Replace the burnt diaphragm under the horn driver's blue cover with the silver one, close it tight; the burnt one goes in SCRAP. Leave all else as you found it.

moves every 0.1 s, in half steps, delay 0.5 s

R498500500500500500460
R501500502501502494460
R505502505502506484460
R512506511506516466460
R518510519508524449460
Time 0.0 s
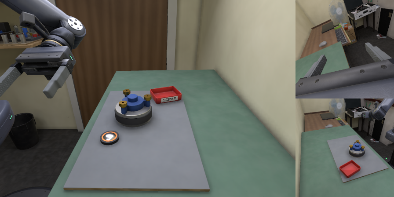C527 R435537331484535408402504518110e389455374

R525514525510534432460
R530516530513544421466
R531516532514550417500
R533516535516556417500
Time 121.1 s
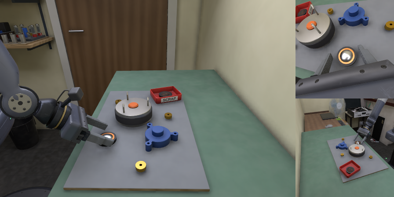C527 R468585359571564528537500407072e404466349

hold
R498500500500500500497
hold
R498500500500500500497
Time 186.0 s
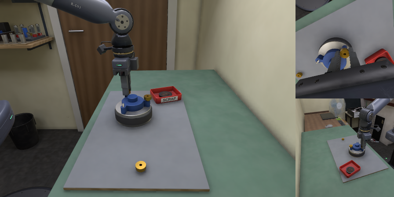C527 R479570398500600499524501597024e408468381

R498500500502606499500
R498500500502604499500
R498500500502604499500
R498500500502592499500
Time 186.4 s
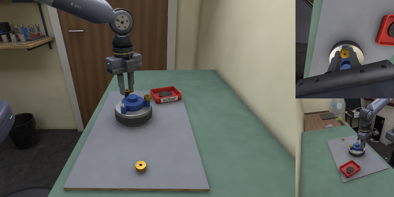C527 R479570398500600499586501551024e408469381

R498500500502578499500
R498500500502546500500
R499500498500516500500
hold
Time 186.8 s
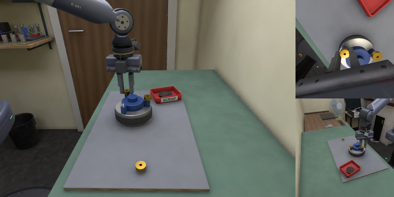C527 R479570398500600499596500474024e408469380

hold
R498500500500496500512
R498500500500486500500
R498498500500462500500
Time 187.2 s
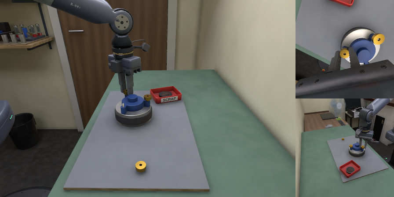C527 R479570398500600500574500433024e408468380

R499498498500438500500
R500498498500416500500
R500498500500400500500
R498498500499396498500
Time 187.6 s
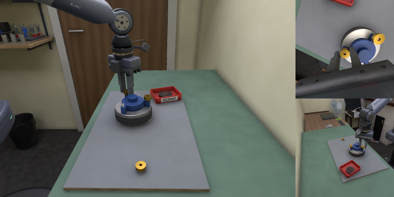C527 R478571398500600500575500434032e408468380

R498498500499396498500
R498498500500394500500
R499498498500396500500
R499498498498394500500
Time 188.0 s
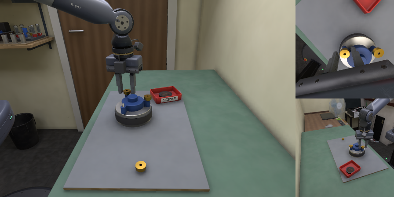C527 R479571398500600500598500481036e408469380

R498498500498396500500
R500500500500396500500
R499500498500396500500
R499498498498396500500
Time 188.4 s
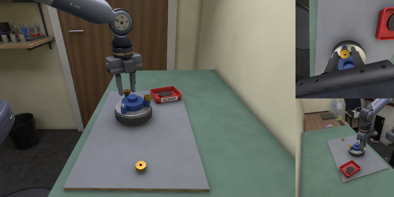C527 R479571398500600500583500556036e408468380

R498498500498396500500
R498498500500394500500
R498498500500396500500
R498498500498396500500
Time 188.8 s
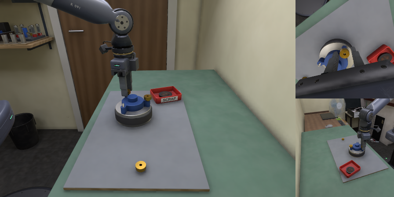C527 R479571398500600500507500600036e408468380

R498498500498396500500
R499500498500394500500
R499500498500392500500
R498498500499394498500
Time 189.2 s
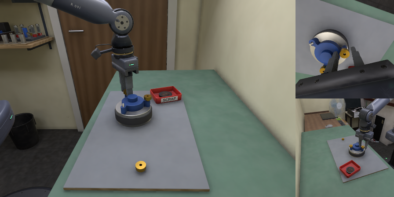C527 R479571398500600500442500581036e408468380

R498498500499396498500
R498498500500406500500
R500498498500422500476
R500498498500458500500
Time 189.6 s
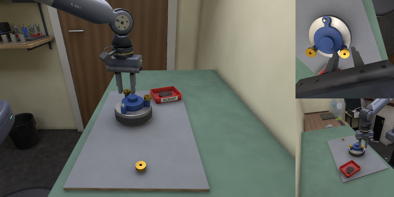C527 R479571398500600500400500505036e408469380

R498498500500496500500
R498500500500534500500
R498500500500564500500
R498500500500584500500
